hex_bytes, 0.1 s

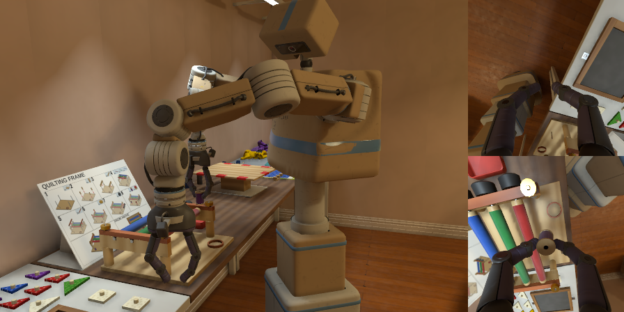R -124 346 1214, 0 100 0, 80 0 -60, 20, tips 0 -18 145, 0 18 146. L -128 364 702, 0 100 0, -100 0 0, 18, tips 0 17 146, 0 -17 147. Base. Camera 548, -1 18 98, 100 3 0

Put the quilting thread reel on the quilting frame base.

7F080680280580B800F67800800800800800800810805809800800800DC08008008008008008008519417B6
